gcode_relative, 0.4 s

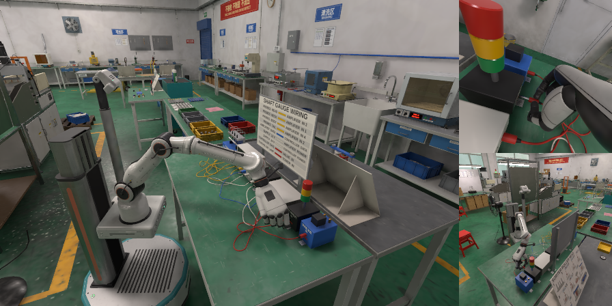R 810 -252 854, 26 10 -96, 25 -97 -4, 0, tips 25 52 154, 26 80 157, 9 64 89, -15 61 79, -31 60 72. Base. Camera 575 -1025 1554, 1 91 -42, 100 -1 0

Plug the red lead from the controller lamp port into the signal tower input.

G91 G1 X5.0 Y2.4 Z0.5
M100 (thumb) -1.2 -3.9 2.0
M100 (index) -1.0 2.9 1.9
